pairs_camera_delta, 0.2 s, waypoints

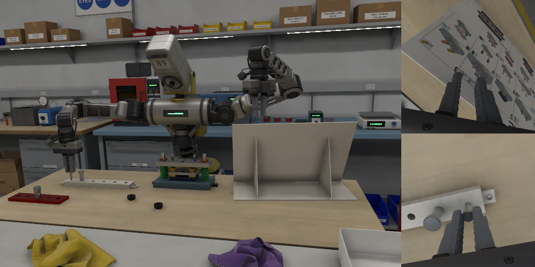R -543 150 1445, 4 98 19, -97 -1 25, 14. L 209 -71 1229, 4 98 19, 90 -12 42, 19. Base. Camera 467, -4 -98 -19

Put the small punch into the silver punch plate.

R: position x=+0 y=-13 z=-2 rotation rx=-0.1 ry=+0.0 rz=+0.0 grip=-14 | L: position x=+0 y=+0 z=+0 | base forward=+0 left=+0 turn_left=+0.0
